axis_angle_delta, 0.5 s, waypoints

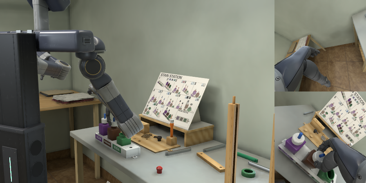R 403 -118 131, 0 0 -100, 95 -31 0, 32, tips 16 21 124, 24 68 125, 6 69 125, -10 43 56, -22 42 51. L 543 458 328, 0 0 -100, -100 0 0, 96, tips 15 12 123, 21 -106 124, 4 -106 125, -13 -107 122, -28 -104 102. Base. Camera -936 -930 564, 88 44 -17, 45 -89 0

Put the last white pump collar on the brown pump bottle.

right position: -0.1 0.0 0.1; rotation: 0.00 0.01 1.00 11.0; gripper: 3.9; thumb: 0.0 -0.4 0.0; index: 0.0 0.4 0.0; middle: 0.0 0.4 0.0; ring: 0.0 -0.1 0.0; little: 0.1 0.0 0.0
left position: 0.0 0.0 0.0; rotation: 0.50 -0.86 -0.12 0.1
base: 0.0 0.0 0.0
